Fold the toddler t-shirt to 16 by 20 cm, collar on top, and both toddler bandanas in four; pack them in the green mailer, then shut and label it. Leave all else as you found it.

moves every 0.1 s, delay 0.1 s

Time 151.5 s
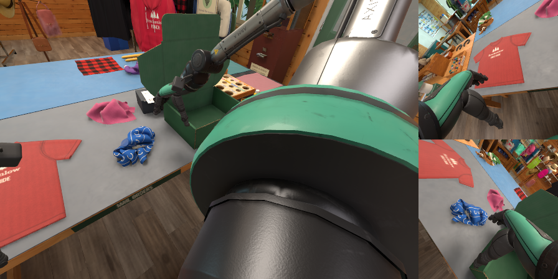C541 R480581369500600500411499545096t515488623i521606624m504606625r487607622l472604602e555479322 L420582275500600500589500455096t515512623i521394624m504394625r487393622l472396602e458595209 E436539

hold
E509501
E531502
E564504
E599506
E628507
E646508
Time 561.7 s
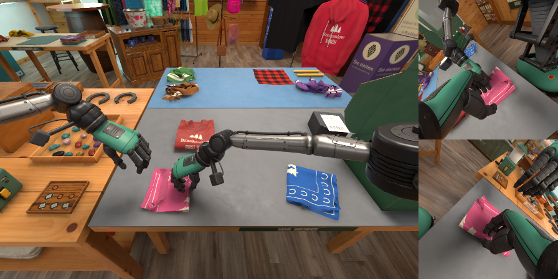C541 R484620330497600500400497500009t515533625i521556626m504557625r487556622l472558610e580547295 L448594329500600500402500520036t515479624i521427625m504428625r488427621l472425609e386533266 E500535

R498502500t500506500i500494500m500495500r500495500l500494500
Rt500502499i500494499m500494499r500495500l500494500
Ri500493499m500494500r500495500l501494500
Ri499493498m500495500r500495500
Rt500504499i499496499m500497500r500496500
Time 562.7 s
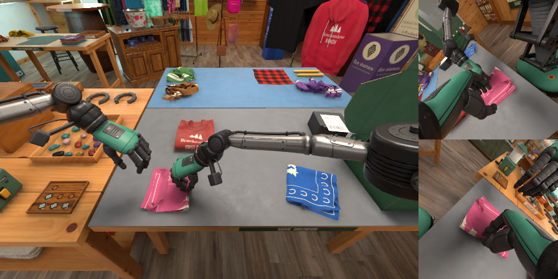C541 R484621330497600500400497500000t515535625i521550625m504550625r487547622l473549610e579547295 L448594329500600500402500520036t515479624i521427625m504428625r488427621l472425609e386533266 E500535

hold
R500497499e500495501
R499491499e500491502
R499483500
R498477500
R498472500
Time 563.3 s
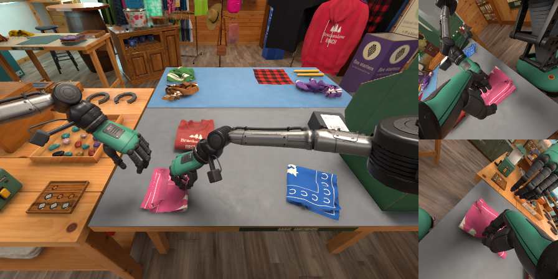C541 R483613330497600500400497500000t515536624i521550625m504550625r487547622l473549610e580543296 L448594329500600500402500520036t515479624i521427625m504428625r488427621l472425609e386533266 E500535

R497470500
R496467501500501499500
R494465502500502498500e496478503
R494465502500502498500e495477503
R494465502500502498500e495479502
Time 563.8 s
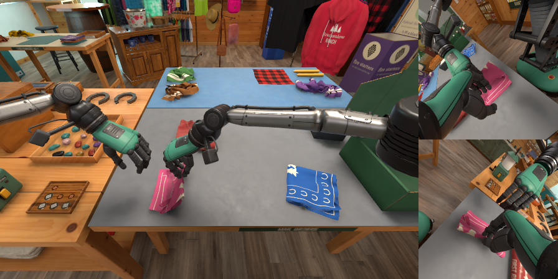C541 R481598331499600500400499502000t515536624i521550625m504550625r487547622l473549610e580534297 L448594329500600500402500520036t515479624i521427625m504428625r488427621l472425609e386533266 E500535

R498466502500503499500e500481500
R502465504500504500500
R507467504500506500500
R511469505500506500500
R513473504500505499500
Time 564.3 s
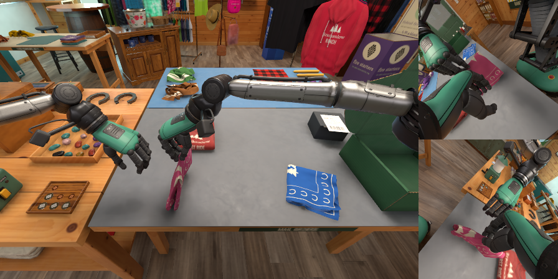C541 R483582332500600500400500510000t515536624i521550625m504550625r487547622l473549610e582526296 L448594329500600500402500520036t515479624i521427625m504428625r488427621l472425609e386533266 E500535

R514475505499505500500
R514478504499504500500e511487494
R514482504500504500500e511489494
R510488502
hold
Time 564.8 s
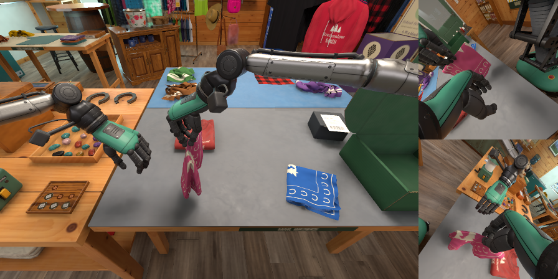C541 R490572334500600500401500517000t515536624i521550625m504550625r487547622l473549610e587520293 L448594329500600500402500520036t515479624i521427625m504428625r488427621l472425609e385533266 E500535

R501498500
hold
hold
hold
R500500500
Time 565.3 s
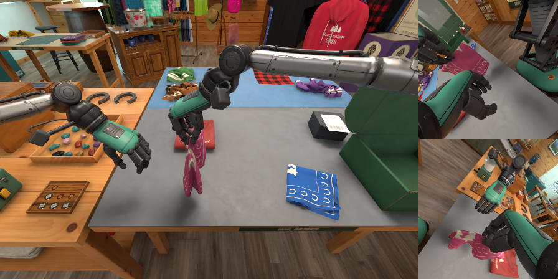C541 R490571334500600500401500517000t515536624i521550625m504550625r487547622l473549610e587520293 L448594329500600500402500520036t515479624i521427625m504428625r488427621l472425609e386533266 E500535

R500500500500501500500
hold
hold
hold
hold
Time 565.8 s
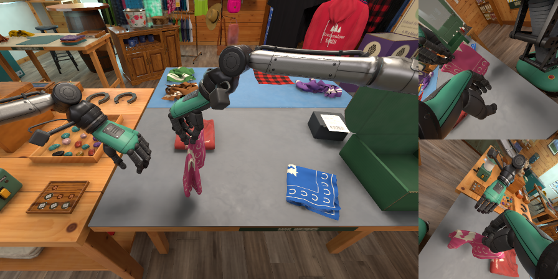C541 R490571334500600500402500518000t515536624i521550625m504550625r487547622l473549610e587520293 L448594329500600500402500520036t515479624i521427625m504428625r488427621l472425609e386533266 E500535

hold
hold
hold
hold
hold
hold
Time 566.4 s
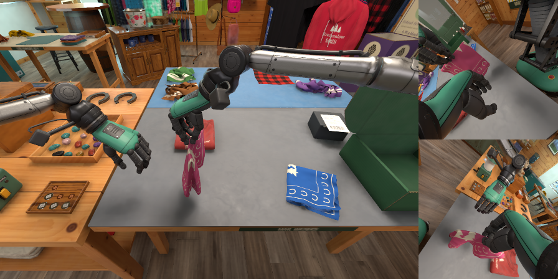C541 R490571334500600500402500518000t515536624i521550625m504550625r487547622l473549610e587520293 L448594329500600500402500520036t515479624i521427625m504428625r488427621l472425609e386533266 E500535

hold
hold
hold
B500498500
B500493500
B501484500
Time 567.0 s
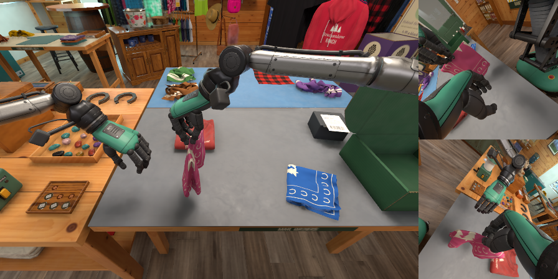C541 R490572334500600500402500518000t515536624i521550625m504550625r487547622l473549610e588520293 L448594329501600500402501520036t515479624i521427625m504428625r488427621l472425609e386533266 E500535

B501475500
B502467500
B502460500
B502452501
B502445501
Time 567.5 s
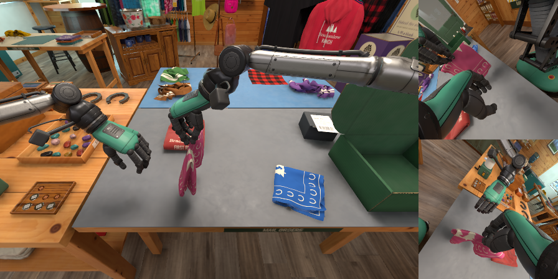C541 R490572334500600500402500518000t515536624i521550625m504550625r487547622l473549610e588520293 L448594329501600500402501520036t515479624i521427625m504428625r488427621l472425609e386533265 E500535

B502440500
B502436500
B503432500
B503428501
B503427500
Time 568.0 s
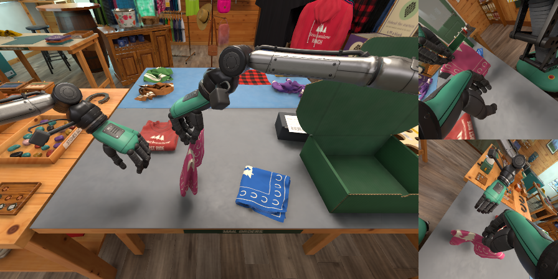C541 R490571334500600500402500518000t515536624i521550625m504550625r487547622l473549610e591520293 L448594329500600500402500520036t515479624i521427625m504428625r488427621l472425609e389533266 E500535

B503427501
B503428500
B503429501
B503432500
B503436501
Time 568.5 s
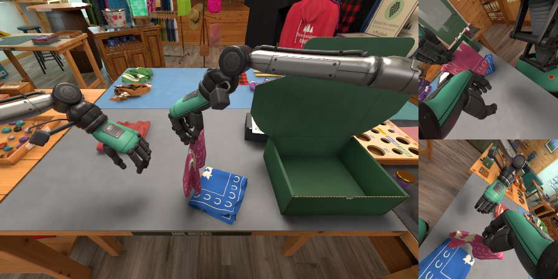C541 R490571334500600500402500518000t515536624i521550625m504550625r487547622l473549610e587520293 L448594329500600500402500520036t515479624i521427625m504428625r488427621l472425609e385533266 E500535

R499500500 L499500500 B502441500
B502447500
B502454500
B501462500
B501469500
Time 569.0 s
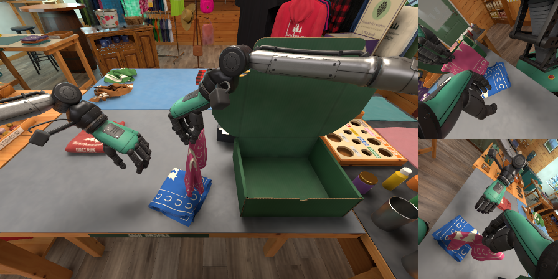C541 R490571334500600500402500518000t515536624i521550625m504550625r487547622l473549610e587520293 L448594329500600500402500520036t515479624i521427625m504428625r488427621l472425609e385533266 E500535

B501477500
B501486501
hold
hold
hold
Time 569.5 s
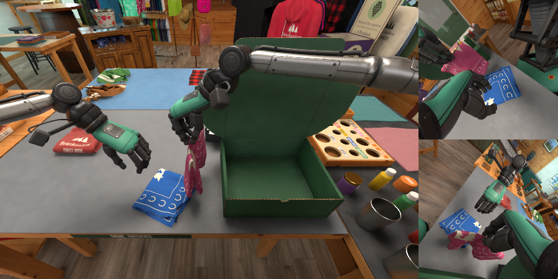C541 R490572334500600500402500518000t515536624i521550625m504550625r487547622l473549610e587520293 L448594329500600500402500520036t515479624i521427625m504428625r488427621l472425609e385533266 E500535

hold
hold
hold
hold
E499501
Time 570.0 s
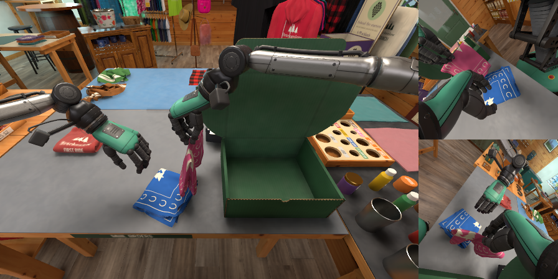C541 R490572334500600500402500518000t515536624i521550625m504550625r487547622l473549610e587520293 L448594329500600500402500520036t515479624i521427625m504428625r488427621l472425609e385533266 E500535

E488508
E468521
E452531
E453531
hold
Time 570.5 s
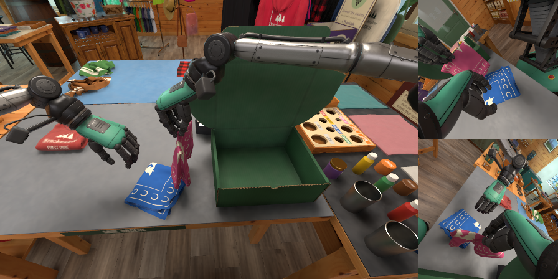C547 R474570333500600500400500503000t515536624i521550625m504550625r487547622l473549610e577518306 L434592321500600500400500506036t515479624i521427625m504428625r488427621l472425609e381531250 E492541

hold
hold
hold
hold
hold
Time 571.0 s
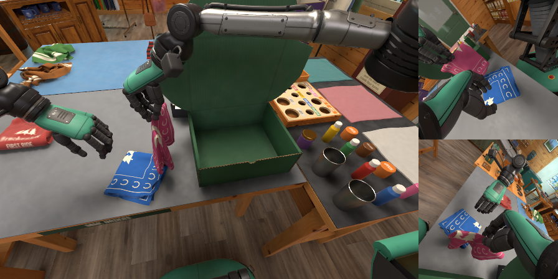C549 R469569332500600500400500498000t515536624i521550625m504550625r487547622l473549610e573518310 L429592318500600500400500500036t515479624i521427625m504428625r488427621l472425609e380530244 E489543

hold
hold
hold
hold
hold
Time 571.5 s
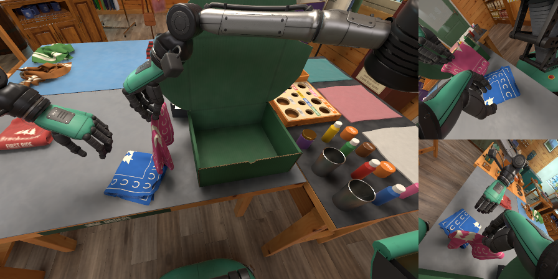C549 R469569332500600500400500498000t515536624i521550625m504550625r487547622l473549610e573518310 L429592318500600500400500500036t515479624i521427625m504428625r488427621l472425609e380530244 E489543

hold
hold
hold
hold
hold
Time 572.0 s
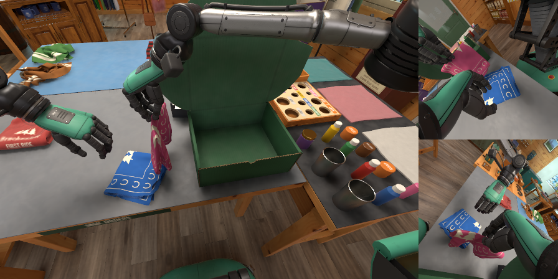C549 R469569332500600500400500498000t515536624i521550625m504550625r487547622l473549610e573518310 L429592318500600500400500500036t515479624i521427625m504428625r488427621l472425609e380530244 E489543

hold
hold
hold
hold
hold
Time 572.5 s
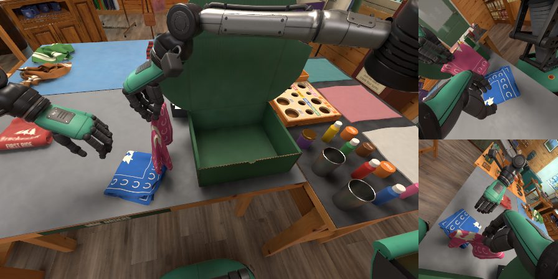C549 R469569332500600500400500498000t515536624i521550625m504550625r487547622l473549610e573518310 L429592318500600500400500500036t515479624i521427625m504428625r488427621l472425609e380530244 E489543

hold
hold
hold
hold
hold
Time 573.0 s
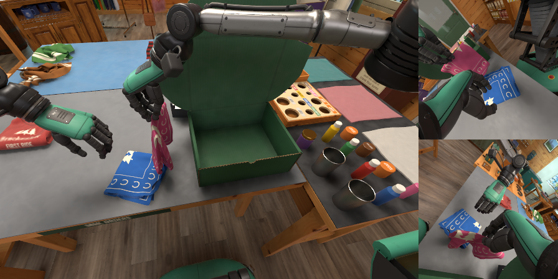C549 R469569332500600500400500498000t515536624i521550625m504550625r487547622l473549610e573518310 L429592318500600500400500500036t515479624i521427625m504428625r488427621l472425609e380530244 E489543

R502494500 L500501500
R505488501500499500500 L501502500
R507484502 L502503500500501500500
R508483502500498500500 L502503501
R509483502 L501503501500501500500
R510482502500498500500 L501503501500501500500
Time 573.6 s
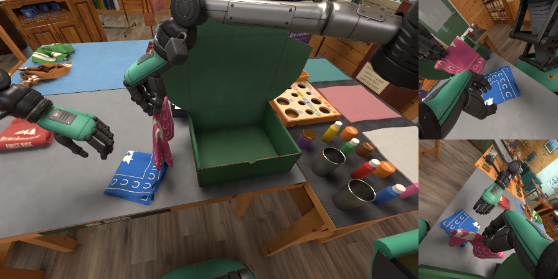C549 R472562332500600500400500496000t515536624i521550625m504550625r487547622l473549610e575516309 L429593319500600500400500501036t515479624i521427625m504428625r488427621l472425609e381531245 E489543

R511483503500498500500 L502504500
R513484503500498500500 L502505501500501500500
R515487504500498500500 L502505501500501500500
R517490504500498500500e510495496 L502505501500501500500
R519494505500498500500 L502505501500501500500
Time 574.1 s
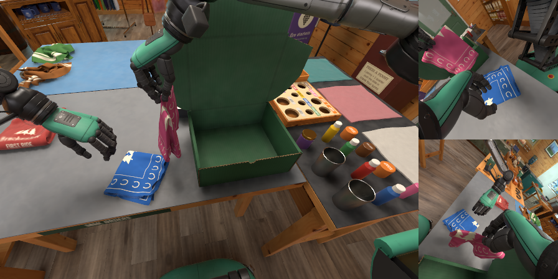C549 R479555334500600500400500492000t515536624i521550625m504550625r487547622l473549610e580515308 L430595319501600500400501503036t515479624i521427625m504428625r488427621l472425609e381532246 E489543

R521496506500497500500 L502505501500502500500
R525498507500497500500 L502505501
R528499508500497500500 L502505501500502500500
R529499507500497500500 L502506501
R528499507500497499500 L502506500500501499500
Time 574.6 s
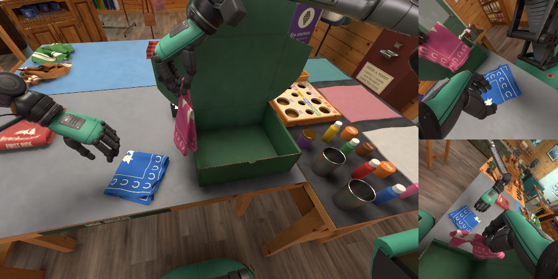C549 R490554337499600500401499488000t515536624i521550625m504550625r487547622l473549610e588517305 L431598320501600500400501506036t515479624i521427625m504428625r488427621l472425609e382533248 E489543

R524501507500497499500 L502506500500501499500
R520505506e510501495 L501506501500502500500
R517514505499498500500 L502506501500502500500
R514523504500498500500 L502507501500502500500
R512531503500498500500 L502507501
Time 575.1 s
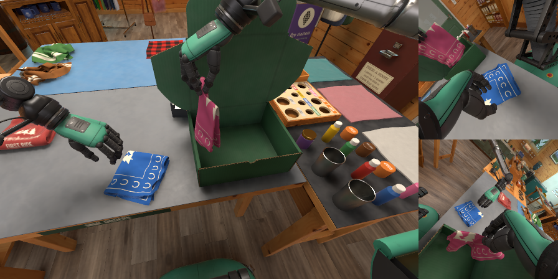C549 R501557340500600500401500484000t515536624i521550625m504550625r487547622l473549610e594520302 L432601320501600499400501509036t515479624i521427625m504428625r488427621l472425609e383534249 E489543

R509533502500498500500 L501507501500501500500
R507533501 L501506501500502500500
R505531500 L501506501
R505530500e504508498 L502507500500502500500
R506529501 L501507500
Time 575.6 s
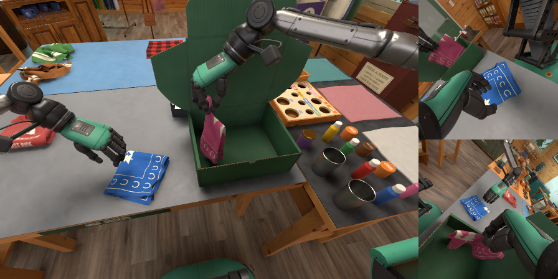C549 R505575341500600500402500482000t515536624i521550625m504550625r487547622l473549610e597526301 L433605321501600499401501512036t515479624i521427625m504428625r488427621l472425609e384536251 E489543

R510525502500500499500 L501507500500502500500
R514523502500500498500 L501507501
R518521503501500498500 L501507500500502499500
R521520504501500498500 L501506500
R524518505 L501506500
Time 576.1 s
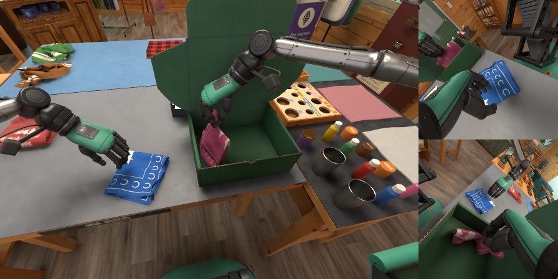C549 R512586342502600500402502482000t515536624i521550625m504550625r487547622l473549610e600530299 L433609321502600499401502514036t515479624i521427625m504428625r488427621l472425609e385537253 E489543

R525518504500500498500 L501507501
R525518504500500498500 L501507500
R523518504501500498500e507502494 L501506500e501499502
R521518504501500498500 L501506500
R519518504501500498500 L500506501
